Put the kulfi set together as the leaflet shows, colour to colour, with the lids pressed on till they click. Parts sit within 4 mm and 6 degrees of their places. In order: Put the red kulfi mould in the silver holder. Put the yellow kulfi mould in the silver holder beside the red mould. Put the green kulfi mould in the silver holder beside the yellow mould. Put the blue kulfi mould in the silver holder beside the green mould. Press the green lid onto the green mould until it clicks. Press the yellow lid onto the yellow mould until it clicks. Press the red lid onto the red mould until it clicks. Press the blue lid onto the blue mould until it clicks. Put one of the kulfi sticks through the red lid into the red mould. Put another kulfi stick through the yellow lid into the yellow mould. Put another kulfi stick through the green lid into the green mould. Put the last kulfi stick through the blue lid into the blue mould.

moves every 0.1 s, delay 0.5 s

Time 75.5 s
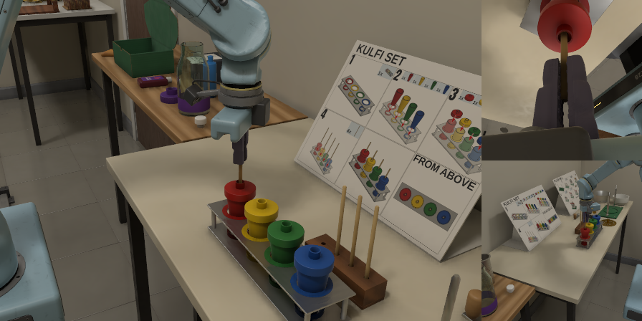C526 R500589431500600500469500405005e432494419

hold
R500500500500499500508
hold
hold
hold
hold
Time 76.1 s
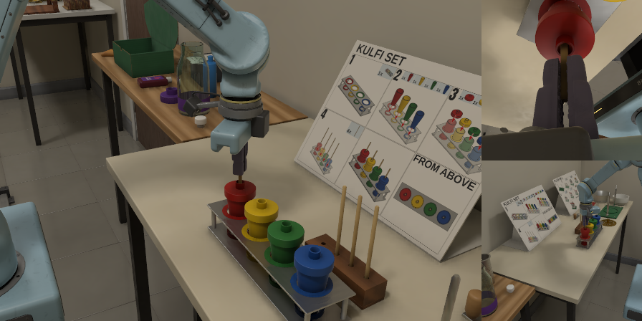C526 R500592431500600500469500405005e434495418

hold
R501496501
R501490503
R500480502
R502472499500500500503
R512471493
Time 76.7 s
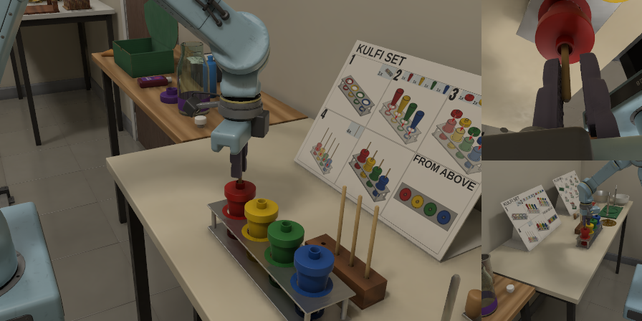C526 R500592431500600500470500405014e434495418

R524476486
R535486479
R541494475
R543499475
R544499474500501500500
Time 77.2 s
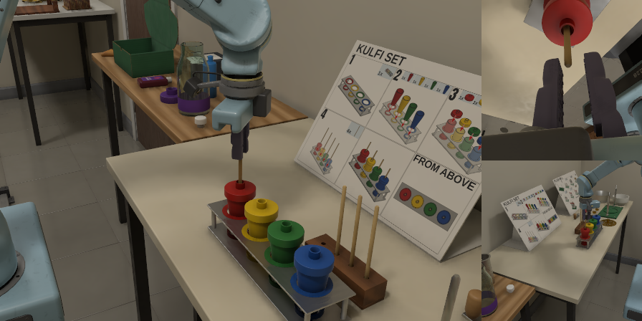C526 R502582431501600500470500405017e431493418

R542499475
R540501476500500500500
R529507483
R518511490
R508507496
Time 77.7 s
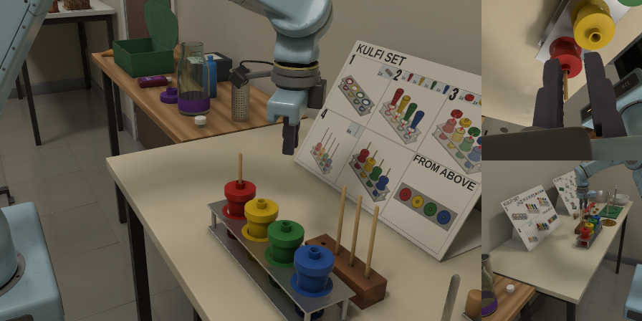C526 R524577418500600500469500405017e447501414

hold
hold
hold
R500510497
R500519494
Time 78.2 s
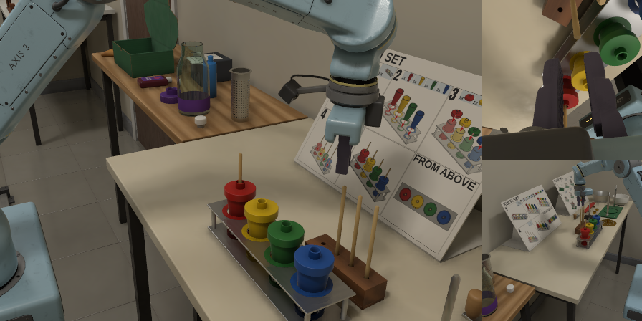C526 R538580410499600500469500405017e459511411

R500526494
R499528496
R499523498
R499514498
R499506499
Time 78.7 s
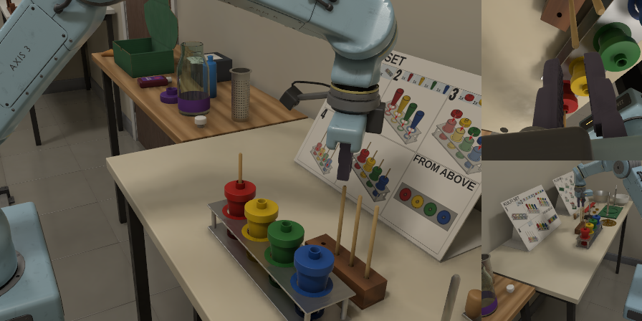C526 R538584408500600500469500405017e460511410

hold
hold
R500500500500500500489
hold
hold
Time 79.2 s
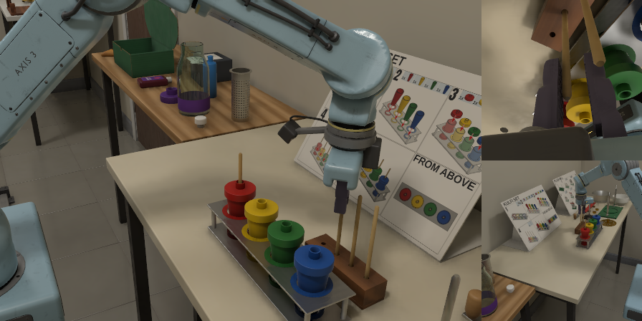C526 R538594407500600500469500405017e462513410

hold
hold
hold
R500495500500500500497
R500489500
R500481500
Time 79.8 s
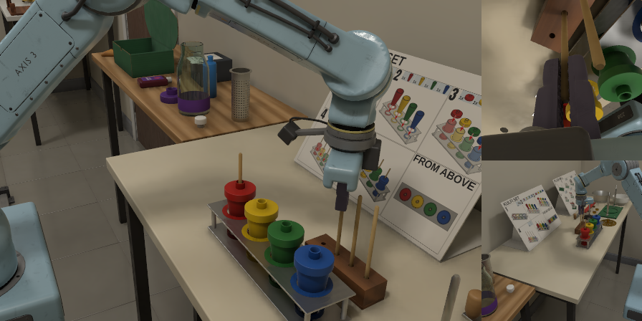C526 R538594407500600500469500405005e462513410

R499473501
R492463503
R482458505
R469461509
R460469512
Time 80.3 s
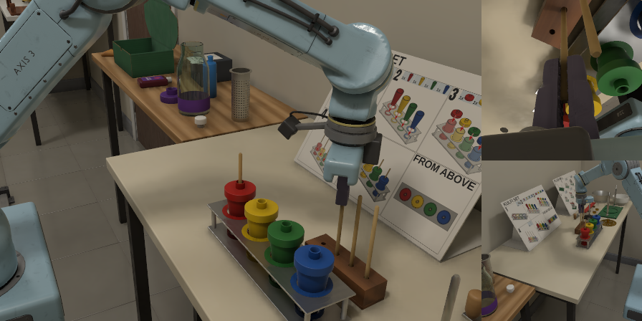C526 R538591407500600500469500405005e461513410

R453474515
R454480514
R464491511
R476502507
R489505504
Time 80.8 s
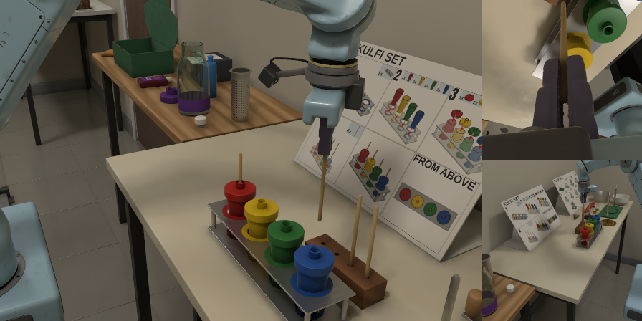C526 R526569410500600500469500405005e446501411

R496502501
hold
hold
R500504500
R501507500
